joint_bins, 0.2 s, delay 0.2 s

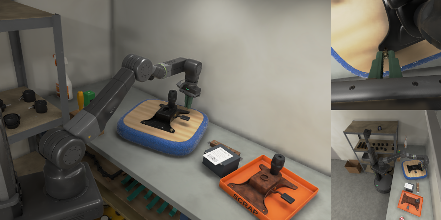R joints -25 67 25 0 88 6, 756 250 1046, 0 0 -100, -31 95 0, 9. Torso joints 533. Base. Camera -21 -822 1711, 45 76 -47, 88 -46 9

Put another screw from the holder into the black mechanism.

128 129 131 128 124 128 15 128 128 128 128
